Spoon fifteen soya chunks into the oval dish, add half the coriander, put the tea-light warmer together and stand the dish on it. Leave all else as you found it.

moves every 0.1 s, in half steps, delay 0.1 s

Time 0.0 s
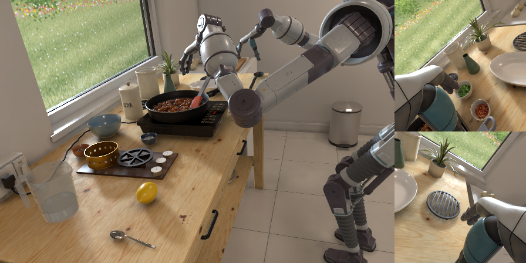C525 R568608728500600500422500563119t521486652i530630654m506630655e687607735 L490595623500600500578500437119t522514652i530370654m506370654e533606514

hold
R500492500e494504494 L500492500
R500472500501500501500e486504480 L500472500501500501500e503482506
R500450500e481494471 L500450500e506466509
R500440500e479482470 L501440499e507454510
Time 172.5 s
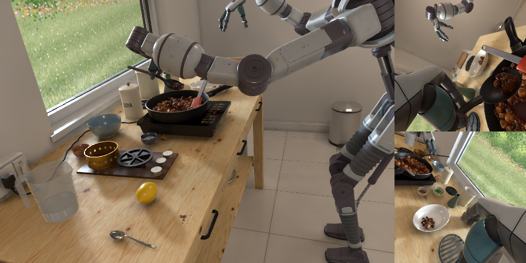C525 R550561727500600500404500472119t521486652i530630654m506630655e662573753 L444584594469582547443524421013t522462653i530429655m506428654e541577514

L506494506525526515500
L504496507524526516500
L504496507524528516500
L504494507527528516500
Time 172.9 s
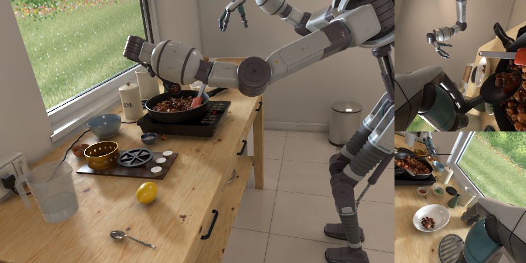C525 R550561727500600500404500472119t521486652i530630654m506630655e662573753 L445583596472568567426529439013t522462653i530429655m506428654e540578518

L506494506525528515500
L506496509524526516500
L504502507521524513500
L503512506515518510500
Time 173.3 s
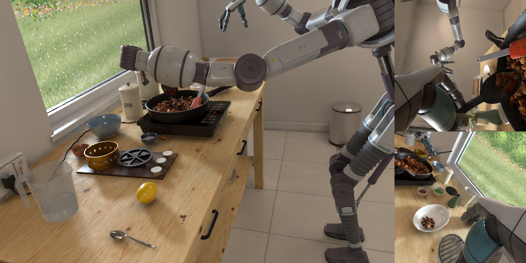C525 R550561727500600500404500472119t521486652i530630654m506630655e662573753 L447581598479551584413529461013t522462653i530429655m506428654e538574526

L500528506507510504500
L497540506497504500500t503483495m500502499
L496546507493500496500
L496544507490498493500
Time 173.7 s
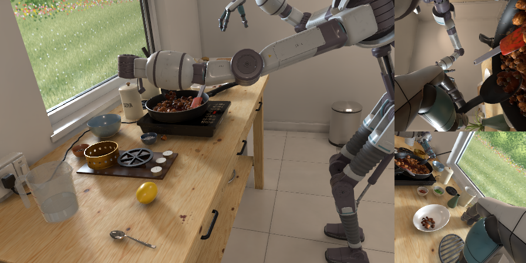C525 R550561727500600500404500472119t521486652i530630654m506630655e662573753 L447587600484547587410529468013t522462653i530429655m506428654e537572531

L496546507490500493500
L494542506492500494500
L497532497494498497500
L500524483499496499500
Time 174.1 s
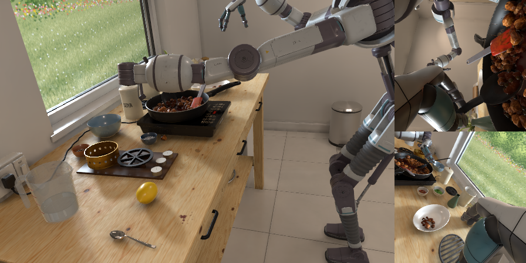C525 R550561727500600500404500472119t521486652i530630654m506630655e662573753 L446596601486552584411531466013t521462653i530429655m506427654e536569535

L503514466503496500500
L506508458506498503500
L506504455506498503500
L506504460e512520458
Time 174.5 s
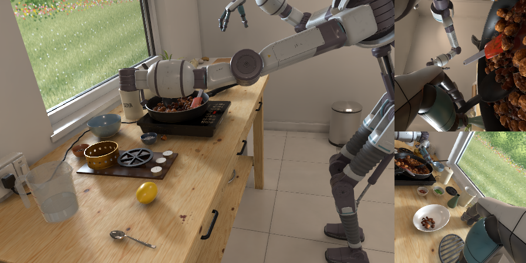C525 R550561727500600500404500472119t521486652i530630654m506630655e662573753 L447599594484550585412531465013t522462653i530429655m506427654e538576528

L505502459501498501500e509514461
L505502459499498501500e510512465
L506500458
L508504459
